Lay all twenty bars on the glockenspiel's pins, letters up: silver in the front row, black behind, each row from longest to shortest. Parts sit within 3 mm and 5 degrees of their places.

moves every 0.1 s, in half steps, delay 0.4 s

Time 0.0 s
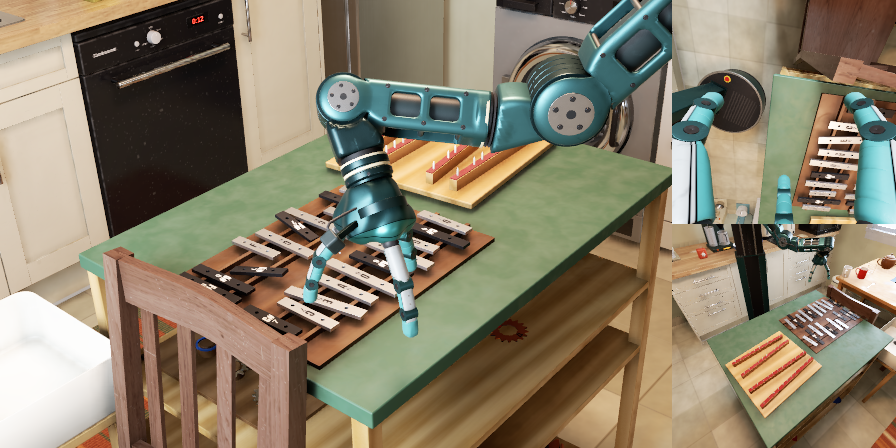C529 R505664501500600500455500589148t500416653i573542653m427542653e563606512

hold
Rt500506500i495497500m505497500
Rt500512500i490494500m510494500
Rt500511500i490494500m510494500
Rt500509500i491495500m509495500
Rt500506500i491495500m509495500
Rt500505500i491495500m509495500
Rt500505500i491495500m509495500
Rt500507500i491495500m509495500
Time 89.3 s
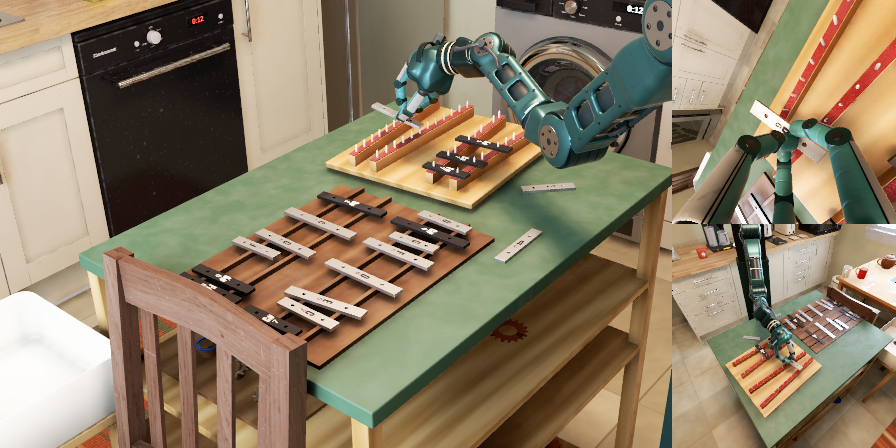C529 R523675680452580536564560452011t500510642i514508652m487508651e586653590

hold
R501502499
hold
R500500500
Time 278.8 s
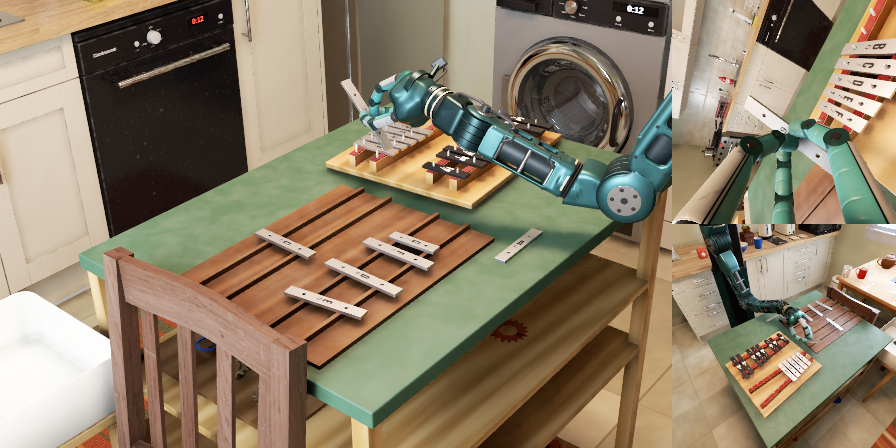C529 R509663656433537564523593471011t500510642i513508652m486508653e609675586

R538504569498482482500
R545510578493484475500
R554512595487488467500
R564516606478494459500
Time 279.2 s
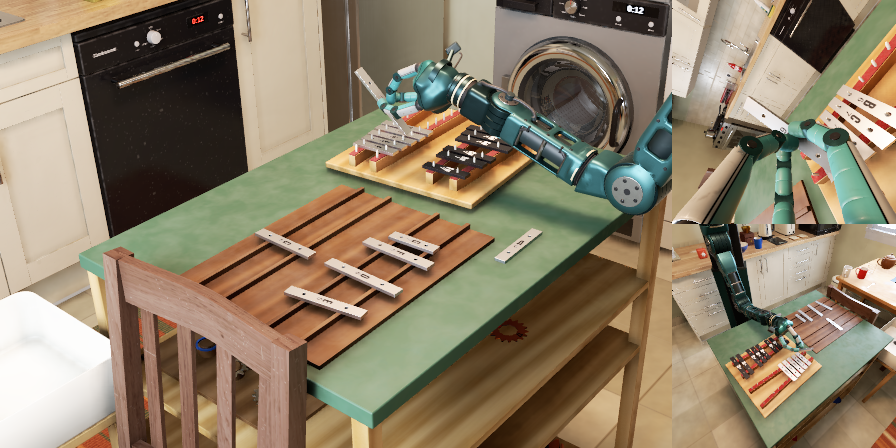C529 R517663671424534556530594484011t500511642i513507652m486508653e614675594

R569522605471502458500
R567522598471510460500
R563522592471518463500
R555520579476522467500
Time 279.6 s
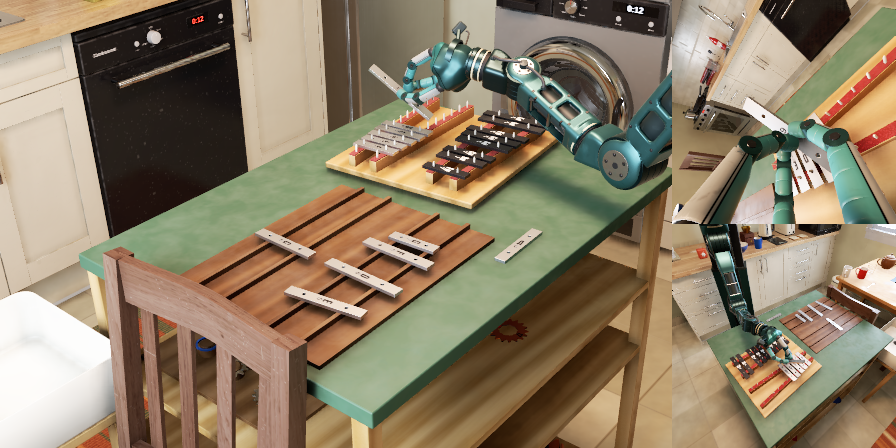C529 R527665689426551545549586484011t500511642i513507652m486508653e614669608

R545520567482522475500
R532522548486518482500
R524524530491514486500
R515518513495508490500
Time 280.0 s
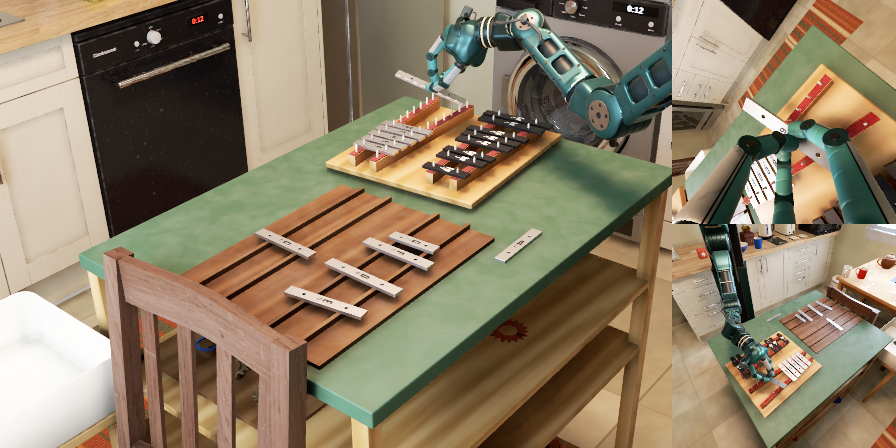C529 R542671710448578534569562464011t500511642i512507652m486508653e612655627

hold
hold
R499498499500500500500
hold
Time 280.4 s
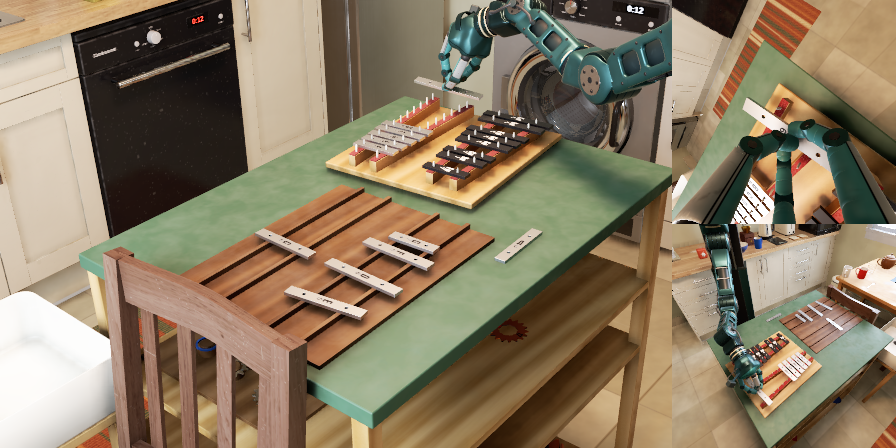C529 R550677721464589530571546448011t500510642i512507652m486508653e611644635

R499500501
R497504503494506497500
R496506504491510498500
R497508503494506497500
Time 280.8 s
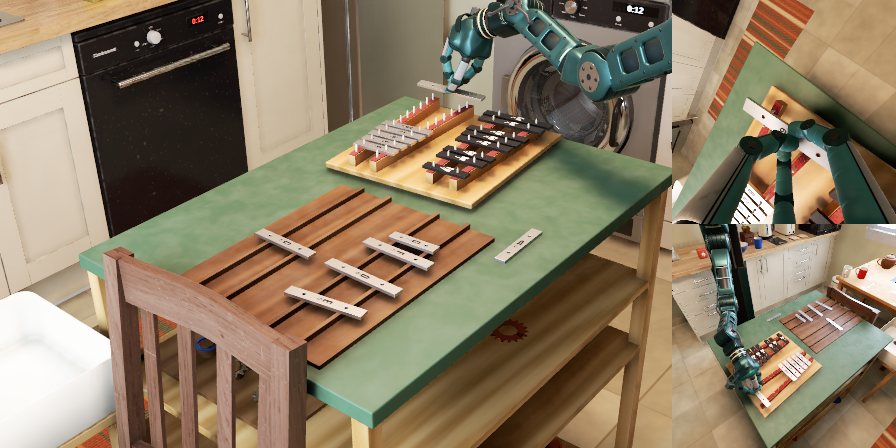C529 R551677722466589529572545446011t500511642i512507652m485508653e610644636

R500512500
R500512500
R500512500
R500510500
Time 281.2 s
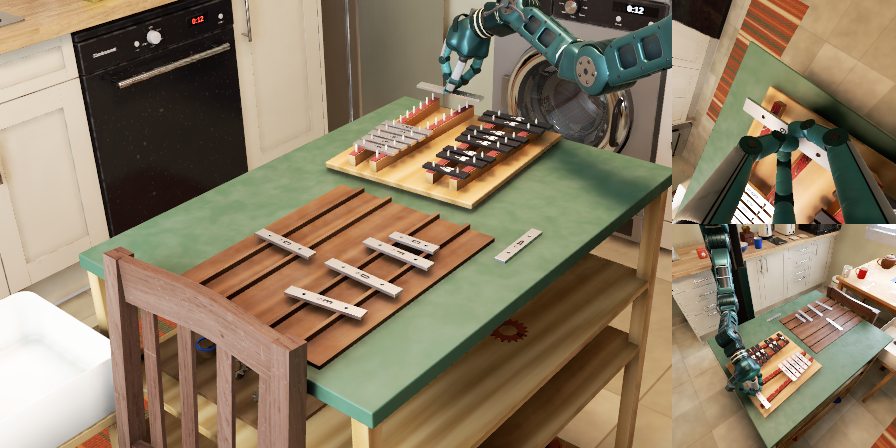C529 R551679722469591527570541442011t500511642i512507652m485509653e609642637

R500512500
R500514500
R500514500
hold
